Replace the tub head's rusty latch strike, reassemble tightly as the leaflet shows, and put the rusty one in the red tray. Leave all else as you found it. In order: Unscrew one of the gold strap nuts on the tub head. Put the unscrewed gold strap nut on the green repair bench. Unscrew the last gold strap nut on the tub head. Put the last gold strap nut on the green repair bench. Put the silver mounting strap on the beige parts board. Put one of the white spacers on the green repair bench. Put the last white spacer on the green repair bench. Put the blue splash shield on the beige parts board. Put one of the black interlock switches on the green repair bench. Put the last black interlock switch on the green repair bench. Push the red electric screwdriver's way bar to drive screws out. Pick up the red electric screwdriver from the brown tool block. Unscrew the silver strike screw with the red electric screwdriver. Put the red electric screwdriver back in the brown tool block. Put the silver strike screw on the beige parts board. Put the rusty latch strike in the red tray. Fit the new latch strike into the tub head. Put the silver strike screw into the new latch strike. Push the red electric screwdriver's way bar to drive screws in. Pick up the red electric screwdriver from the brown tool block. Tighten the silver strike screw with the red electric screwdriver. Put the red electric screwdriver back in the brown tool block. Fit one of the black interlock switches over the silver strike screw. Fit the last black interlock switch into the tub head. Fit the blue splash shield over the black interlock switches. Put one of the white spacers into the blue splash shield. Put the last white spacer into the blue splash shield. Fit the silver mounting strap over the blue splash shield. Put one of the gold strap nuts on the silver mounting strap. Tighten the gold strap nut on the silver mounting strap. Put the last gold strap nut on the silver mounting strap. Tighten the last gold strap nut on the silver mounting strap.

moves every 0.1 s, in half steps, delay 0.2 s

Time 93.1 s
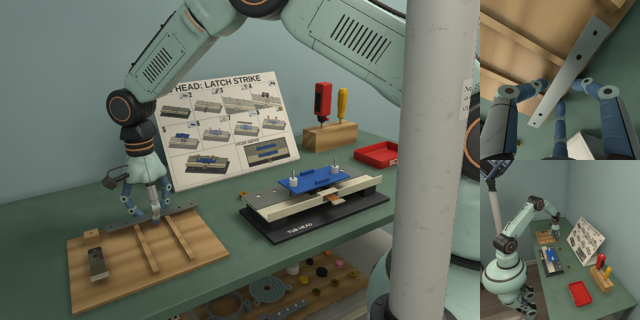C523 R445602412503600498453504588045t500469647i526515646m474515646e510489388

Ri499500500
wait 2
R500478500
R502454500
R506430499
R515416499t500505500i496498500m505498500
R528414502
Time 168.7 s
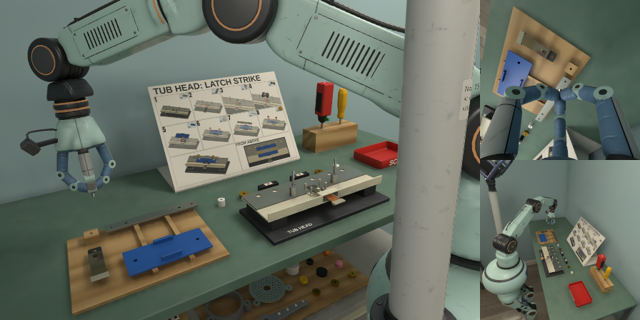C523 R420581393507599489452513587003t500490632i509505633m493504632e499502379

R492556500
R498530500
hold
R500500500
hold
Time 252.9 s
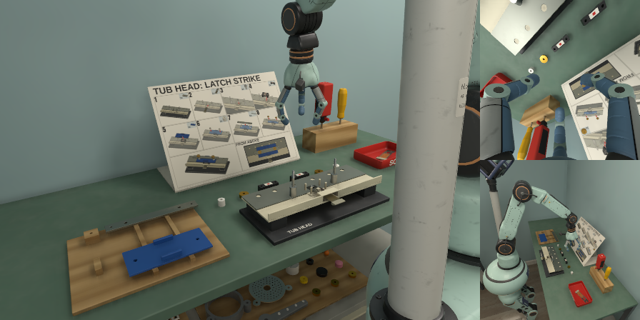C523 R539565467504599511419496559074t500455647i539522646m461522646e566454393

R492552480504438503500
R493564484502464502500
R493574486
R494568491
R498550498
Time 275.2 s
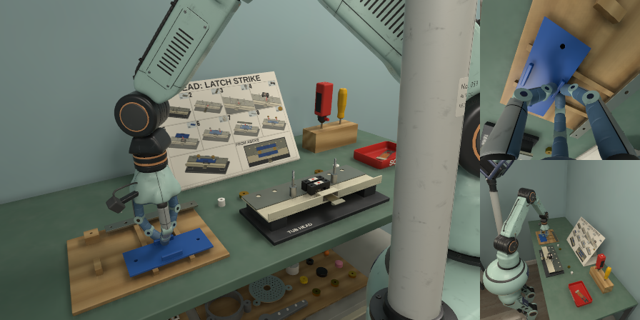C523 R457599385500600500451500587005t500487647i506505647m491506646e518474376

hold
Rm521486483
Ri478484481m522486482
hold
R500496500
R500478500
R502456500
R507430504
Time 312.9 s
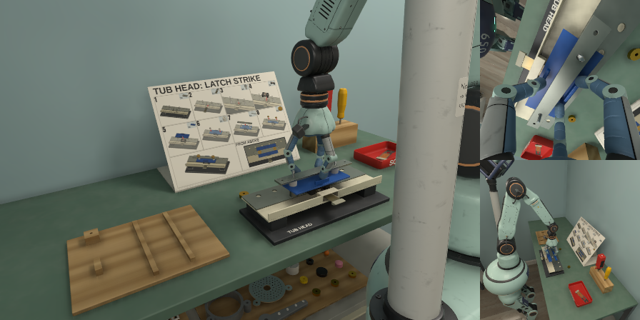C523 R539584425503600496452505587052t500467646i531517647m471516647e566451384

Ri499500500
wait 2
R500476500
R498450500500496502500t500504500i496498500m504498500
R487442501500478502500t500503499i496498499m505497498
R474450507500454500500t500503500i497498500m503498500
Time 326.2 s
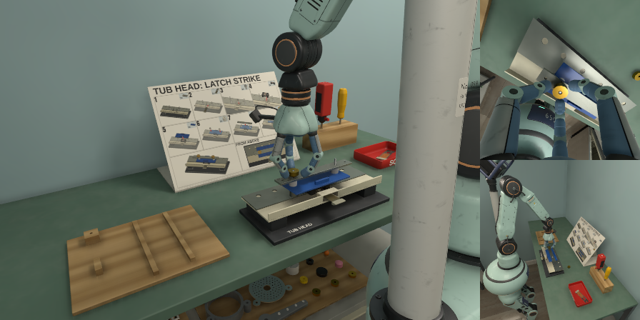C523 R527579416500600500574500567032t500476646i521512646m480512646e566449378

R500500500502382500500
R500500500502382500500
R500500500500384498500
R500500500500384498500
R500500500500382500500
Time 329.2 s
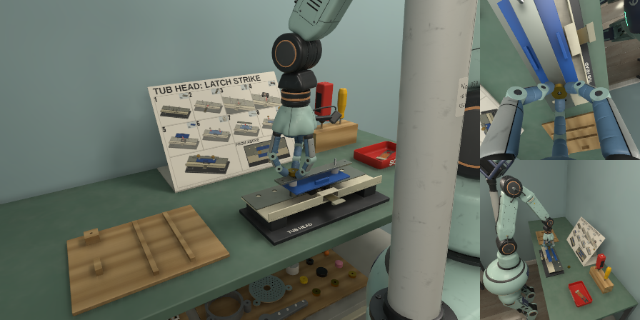C523 R526580416500600500453500412019t500482646i514509646m485509646e566449378

R502500500498616500500
R500500500498618500500
R502500500500618500500
R502500498500618500500
R500500498500616502500
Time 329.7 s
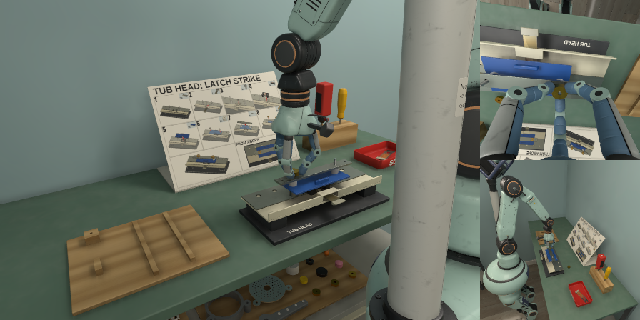C523 R526580416500600500400500502019t500482646i514509646m484509646e566449378

R500500498500616502500
R500500498498620500500
R500500498498618500500
R500500498500618500500
R500500498500618500500
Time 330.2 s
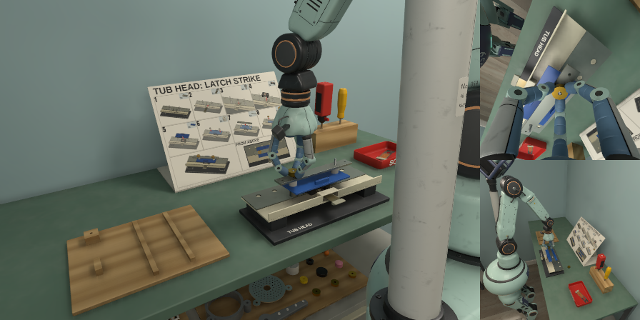C523 R526580416500600500457500590019t500482646i515509646m484509646e566449378

R500500498500618502500
R500500498500618502500
R500500498498618500500
R500500500498618500500
R498500500500618500500
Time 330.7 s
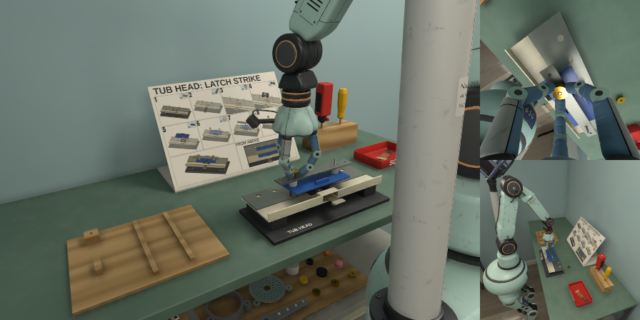C523 R527580416500600500561500579019t500482646i515509646m485509645e566449378

R498500500500618500500t500508497i488493494m510492495
R500500500500616500500t500503499i496498498m504497498
R500500500500610500500t500499500i501500500m499501500
R498500500500568500500t500497500i503502500m498502500
R500500500500524500500t500496500i503502500m497502500
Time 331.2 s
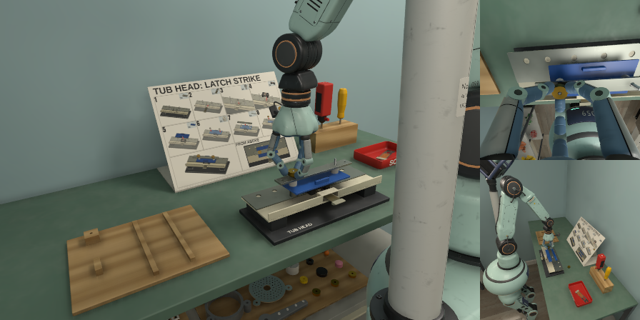C523 R527580416500600500598500480020t500481646i515509646m484509646e566449378

hold
Ri502502500
R500500500500490500500t500499500i502501500m498500500
R500500500500450500500t500499500i502501500
R500500500500408500500
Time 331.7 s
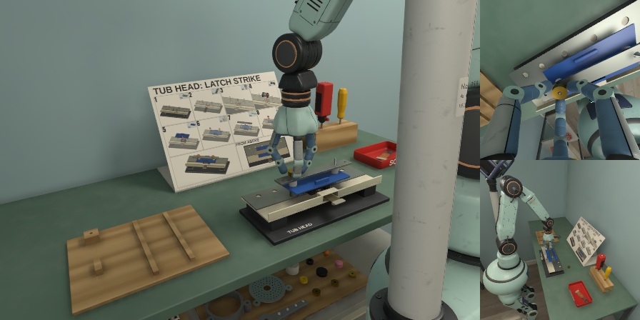C523 R527580416500600500588500452029t500477646i519511646m481512646e566449378

R500500500500388500500t500499500m499501500
R500500500500382500500
R500500500500382500500m499501501
R500500500502384500500
R500500500502384500500
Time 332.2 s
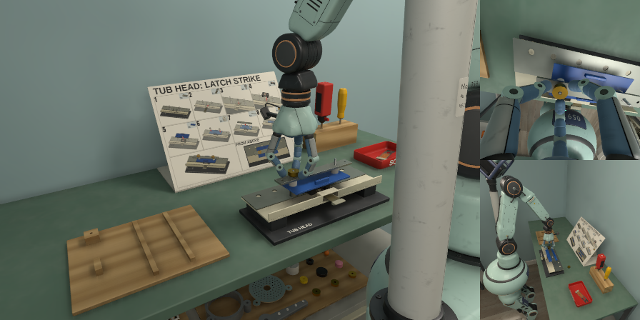C523 R527580416500600500596500529032t500476646i521512646m480512646e566449378

R500500500500380500500
R500500500500382498500
R500500500500384500500
R500500500500384500500
R500502500500384500500
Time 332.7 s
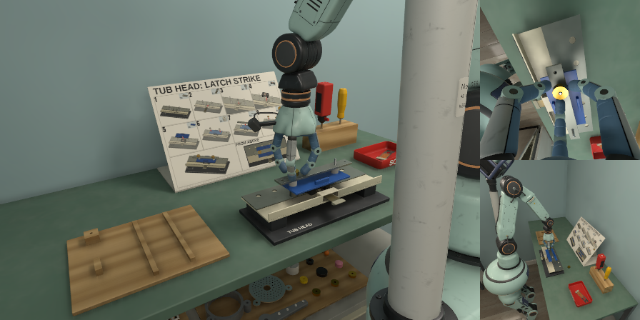C523 R527580416500600500516500599032t500476646i521512646m479513647e566449378

R500502500500384500500
R500500500502384500500
R500500500502384500500
R500500500500382498500
R500500500500382498500
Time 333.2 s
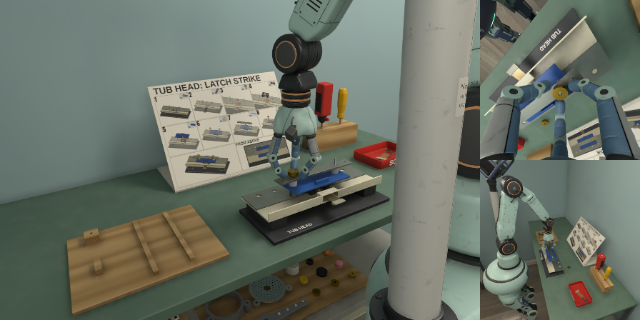C523 R526580416500600500420500560032t500476646i521512646m479513647e566449378

R500500500500382500500
R500500500500382500500
R500500500500384500500
R500500500502382500500
R500500500502382500500
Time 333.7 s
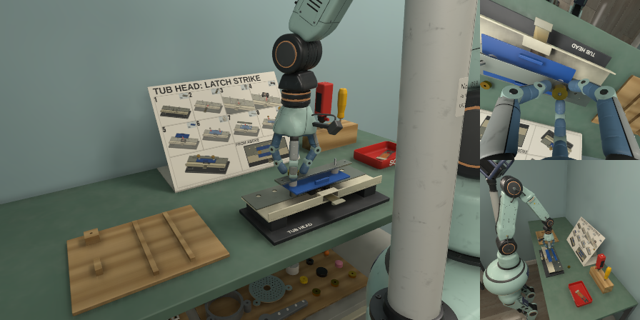C523 R527580416500600500411500455032t500476646i521512646m479513647e566449378

R500500500500382500500
R500500500500384500500t500504501i497498501m505497500
R500500500502384500500
R500500500502390500500t500505500i496498500m505497500
R500500500500430500500t500506500i495497500m505497500
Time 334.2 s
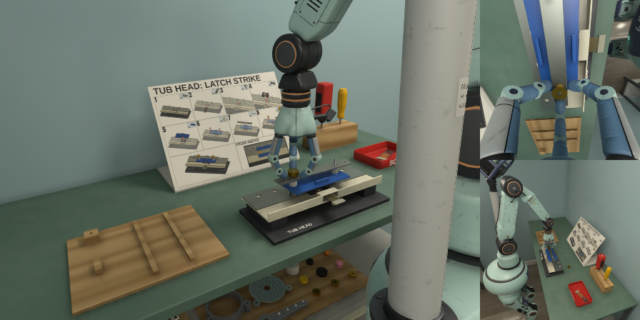C523 R526580416500600499500499400031t500476646i520512646m480512647e566449378

R500500500500476500500t500506500i495497500m505497500
Rt500501500i498498500m501499500
R500500500500500500500t500505497i493496496m507495496
Rt500510494i487492492m514492492
Rt500515492i483490489m518490489
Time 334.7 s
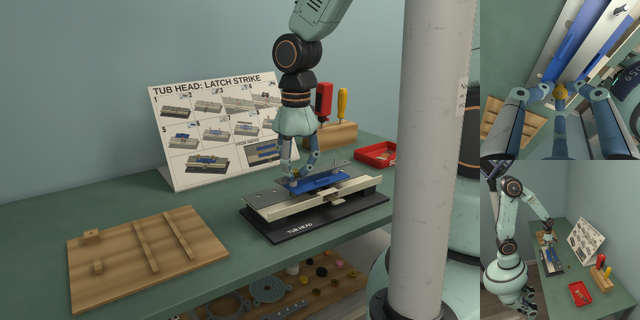C523 R526580416500600500551500414022t500481648i516510648m484510648e566449378

R500500500500508500500t500514493i484490491
R500500500500550500500i485490491
R500498500500594500500
R500498500500612500500t500513494m515489491
R500498500500618500500
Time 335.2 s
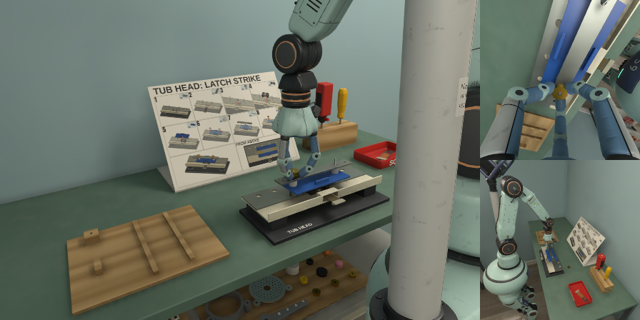C523 R526580416500600500528500404019t500482646i515509646m486510646e566449378

R500498500498618500500
R502500500498618500500
R502498500498618500500
R502498500498616500500
R502498500500616500500
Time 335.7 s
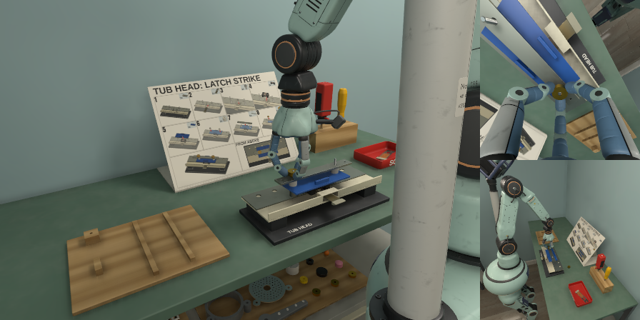C523 R526580416500600500427500432019t500482646i515509646m485509647e566449378

R502498500500620500500
R502498498498618500500
R500498498498616500500
R500498498500618500500
R502498498500618500500
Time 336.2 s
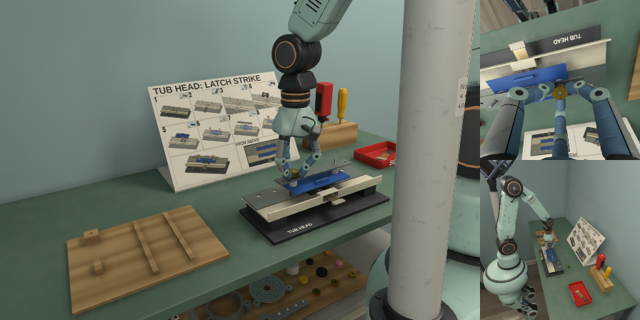C523 R526580416500600500406500535019t500482646i515509646m485509647e566449378

R500498498500618502500
R500498498500618502500m515488491
R500498498498618500500
R500498498498618500500
R500498500500618500500
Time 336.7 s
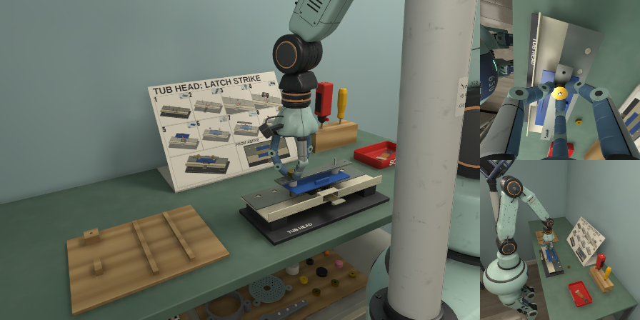C523 R527580416500600500500500600019t500482646i515509646m485509647e566449378

R500498498500618500500
R500498498500618502500
R500498500500616502500
R498498500500618500500
R498498500500618500500t500510495i489492493m511491493
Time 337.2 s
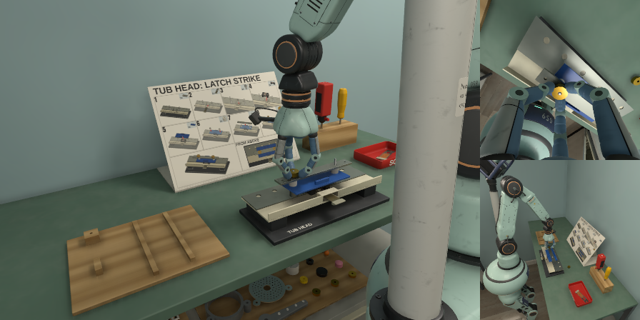C523 R527580416499600500584500554019t500482646i515509646m485509647e566449378

R500498500500618500500t500503499i496497498m504497498
R500498500500608500500t500499500i501500500m499500500
R500498500500566500500t500497500i503502500m497502500
R500498500500524500500t500495500i504503500m496502500
R500500500500504500500t500494500i505503500m494503500
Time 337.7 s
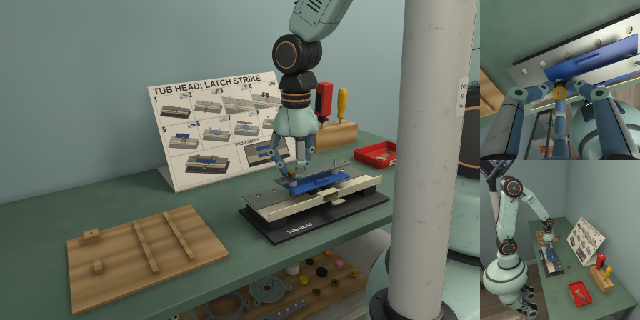C523 R527580416500600500590500456022t500481647i516509647m484510647e566449378

Rt500497500m496502500
R500500500500492500500i502501500m498501500
R500500500500450500500
R500500500500408500500
R500500500500386500500
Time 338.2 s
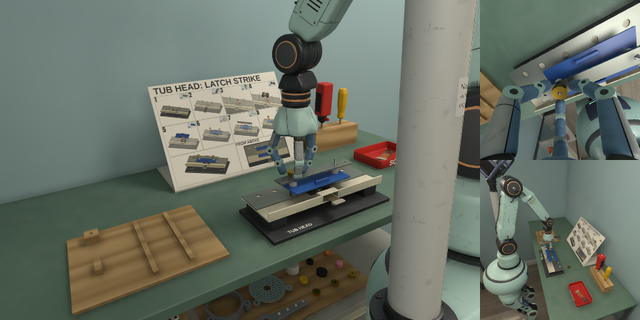C523 R527580416500600500591500458033t500475647i521512647m479513647e566449378

R500500500500382498500
R500500500500382498500
R500500500500384500500
R500500500500382500500
R500500500500384500500
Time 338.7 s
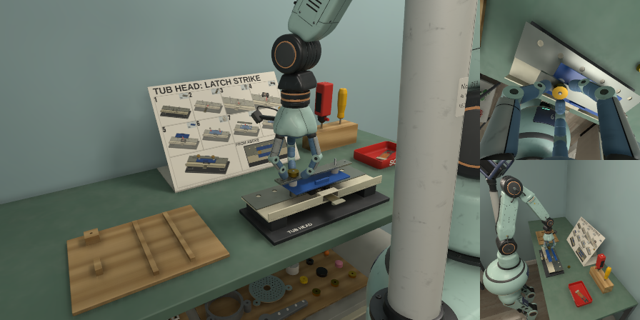C523 R526580416501600500581499559033t500475647i521512647m479513647e566449378

R500500500500384500500
R500500500500382500500
R500500500500382500500
R500500500500384500500
R500500500500384500500
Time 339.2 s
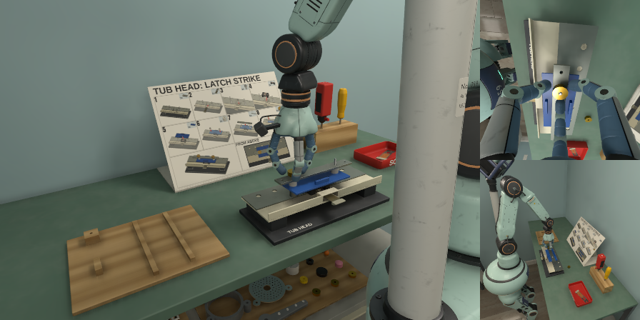C523 R526580416500600500483500599033t500475647i521512647m479513647e566449378

R500500500500384500500
R500500502502382500500
R500500502502382500500
R500500500500382498500
R500500500500382498500
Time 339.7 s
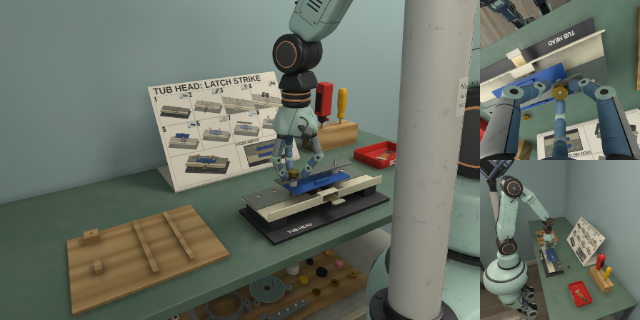C523 R526580416499600500405499530033t500475647i521512647m479513647e566449378

R500500500500384500500
R500500500500384500500
R500500500502384500500
R500500500502382500500
R500500500500382500500
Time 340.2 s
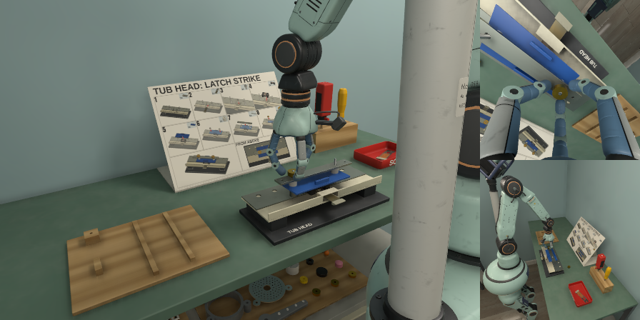C523 R526580416500600500430500428033t500475647i521512647m479513647e566449378

R500500500500382500500t500506500i496497500m505497500
R500500500500384500500
R500500500502390500500t500506500i496497500m505497500
R500500500502430500500t500506500i495498500m505496500
Rt500503500i495498500m505496500
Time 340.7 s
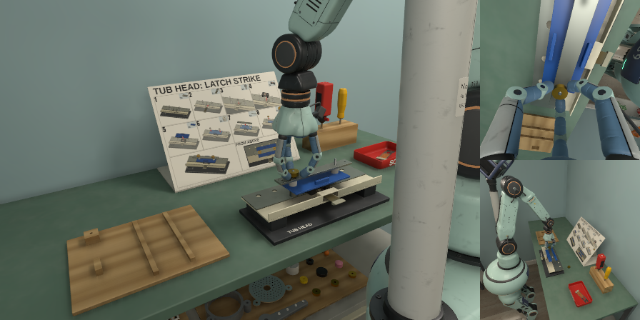C523 R526580416500600499532499405025t500480647i518510647m482511647e566449379

Rt500504498i496497498m505497497
R500500500500500500500t500508495i490493494m511494493
Rt500513493i485490491m517491490
R500500500t500514493i484490491m517491490
R500500500500508500500i485490491
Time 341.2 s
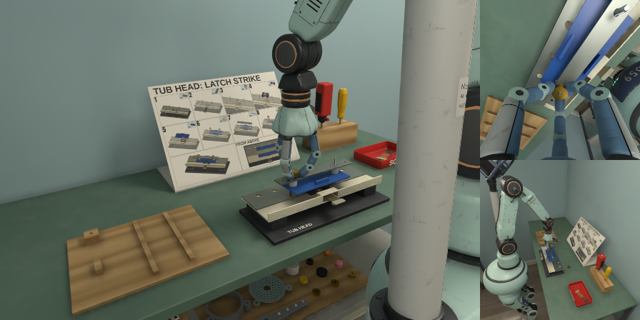C523 R526580416500600500551500414020t500483646i516509646m484509647e566449378

R500500500500550500500
R500498500500594500500
R500498500498614500500i485491491
R500500500498618500500
R500500500500618500500
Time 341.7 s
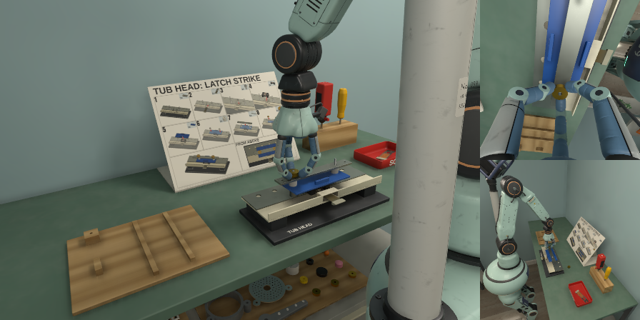C523 R526580416500600500496500400019t500483646i516508646m486510646e566449379

R500498500500618500500i484492491m514489491
R500498500498618500500
R500498500498618500500
R500498500500616500500
R500498500500616500500
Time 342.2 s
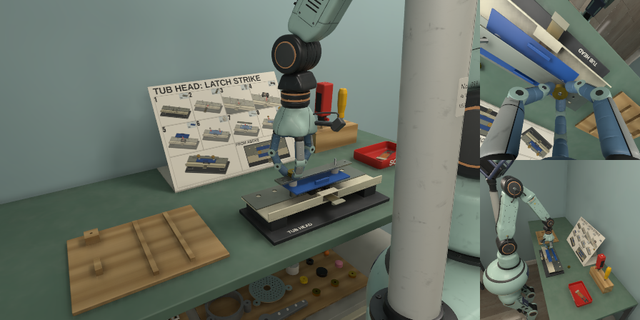C523 R526580416500600499414500450019t500483646i516509646m486510646e566449379

R500498500500616502500
R500498500500618502500
R500498500500618500500
R500498500500618500500
R500498500500618500500m514488491
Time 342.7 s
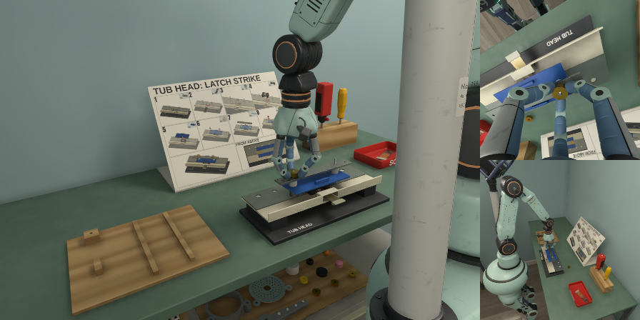C523 R526581416500600500416500554019t500483646i516509646m486510646e566449378

R500498500500616502500
R500498500500618502500
R500498500500618500500
R500498500498618500500
R500498500500616502500
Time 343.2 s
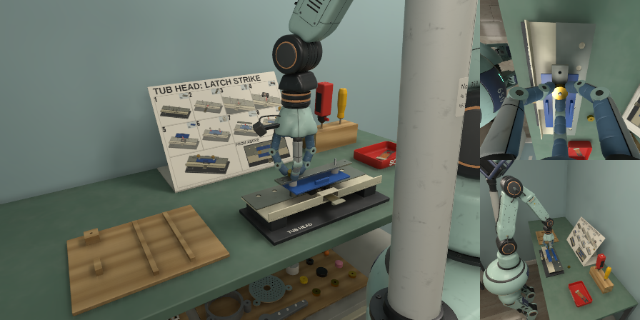C523 R526581416500600500511500599019t500483646i516509646m485509646e566449378

R500498500500618500500
R500498500500618500500
R500498500500618500500
R500496500500618500500t500510496i488493494m511491494
R500496500500618500500t500503498i496498498m504497498
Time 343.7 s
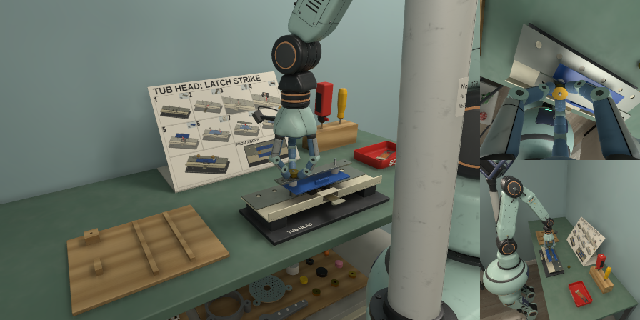C523 R526581416500600500594500535019t500483646i516509646m485509646e566449379

R500498500500610500500t500499500i501501500m499500500
R500498500500570500500t500497500i503502500m497501500
R500498500500524500500t500495500i504503500m496502500
Rt500494500i504503500m495502500
R500500500500500500500t500496500i503502500
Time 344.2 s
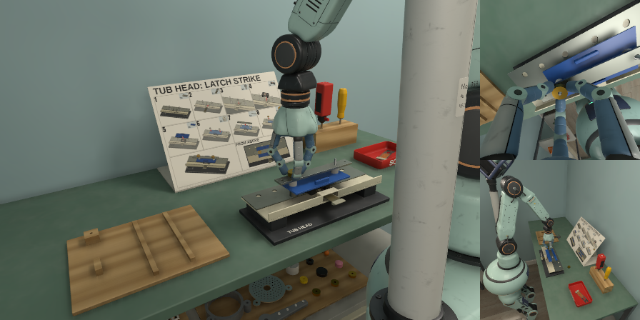C523 R526580416500600500588500452024t500480647i518510646m483511647e566449378

R500500500500492500500
R500500500500450500500m499500500
R500500500500406500500
R500500500500386500500
R500500500500384500500
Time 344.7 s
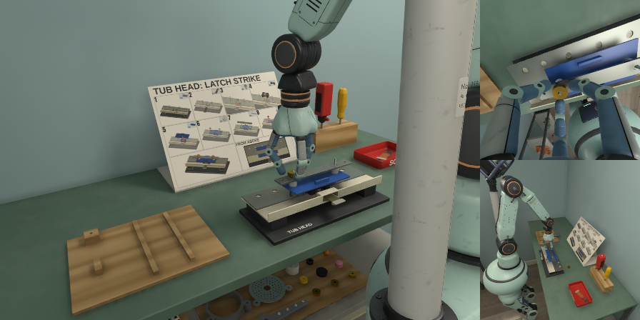C523 R526580416500600500597500476033t500475647i521512646m479512647e566449378

R500500500500382500500
R500500500500382500500
R500500500500382500500
R500500500500382500500
R500500500500384500500
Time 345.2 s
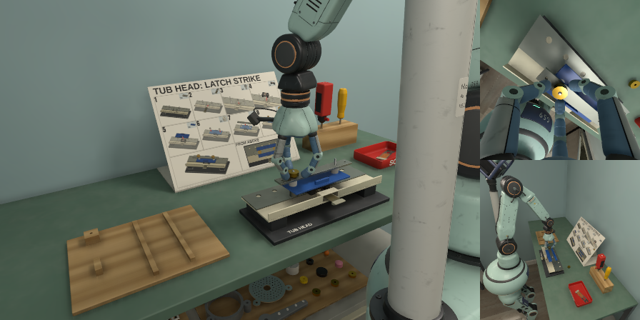C523 R526580416500600500566500576033t500475647i521512646m478512647e566449378

R500500500500384500500
R500500500500382500500
R500500500500384500500
R500500500502384500500
R500500500502382500500
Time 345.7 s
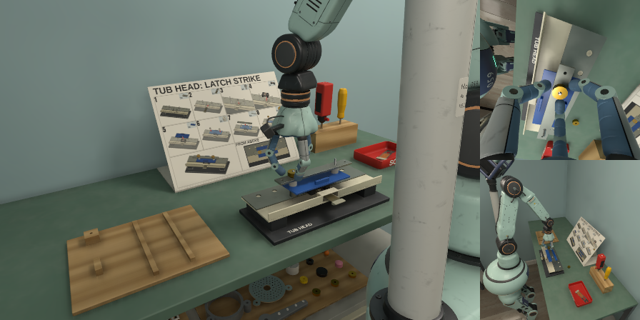C523 R526580416500600500463500593033t500475647i521512646m478512647e566449378

R500500500500382498500
R500500500500384498500
R500500500500382500500
R500500500500382500500
R500500500500382500500
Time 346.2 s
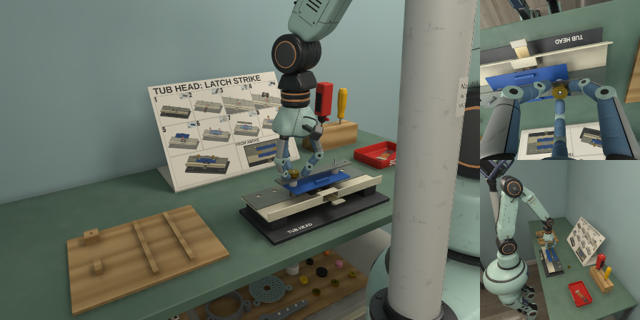C523 R526580416500600500400500508033t500475647i521512646m478512647e566449378

R500500500500384500500
R500500500502384500500
R500500500502382500500
R500500500500380500500
R500500500500384500500t500505500i496498500m505497500
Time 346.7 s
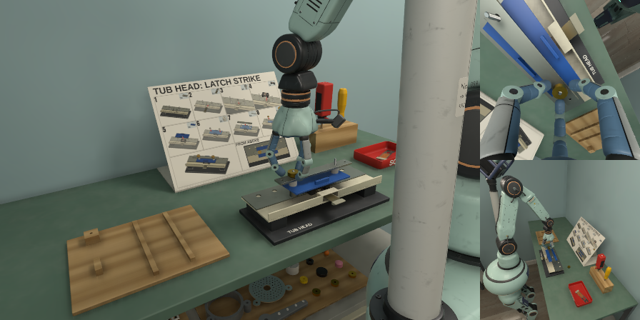C523 R526580416500600500448500414033t500475647i521512646m478512647e566449378

R500500500502384500500
R500500500502392500500t500505500i496498500m505497500
R500500500500432500500t500505500i496498500m505497499
R500500500500476500500t500505500i496497500m505497499
Rt500501499i499499499m502499499
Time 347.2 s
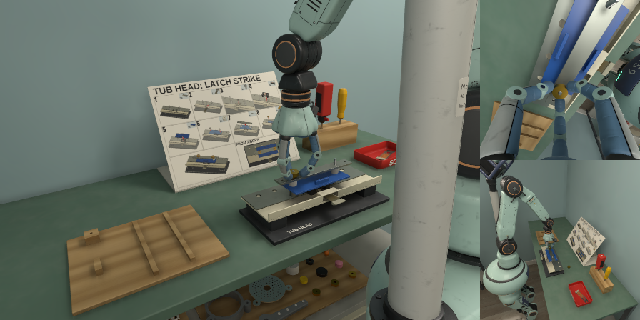C523 R526580416500600500547500412024t500480647i518511646m483509647e566449378

Rt500510495i487492493m514492493
R500500500500508500500t500520488i476485483m526486482
R500500500500544500500t500527484i469481476m533482474
R500498500500584500500
R500498500500602500500i469483477m530481476
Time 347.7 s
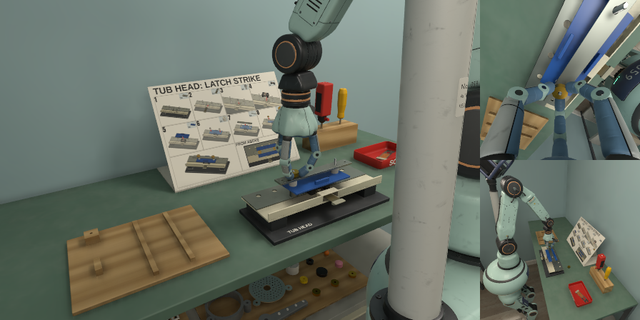C523 R526580416500600500538500408018t500483646i516509645m486509646e566449378

R502498500500604500500m529480476
R502498500498604500500m528479477
R502498500498608500500
R502498500498608500500
R502498498500606500500
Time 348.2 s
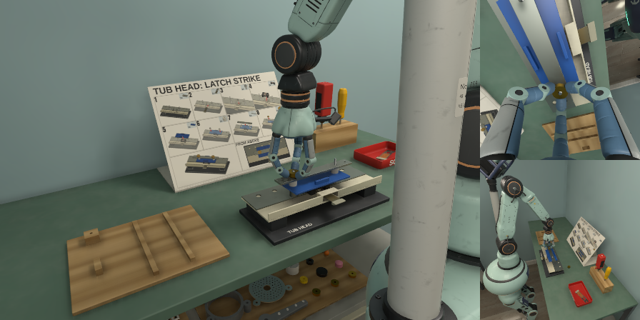C523 R526581416500600500454500411018t500483646i515509645m488510646e566449379

R502498498500604500500m528478476
R502498498498604500500
R502498498498606500500
R502498498500606500500
R502498498500606500500
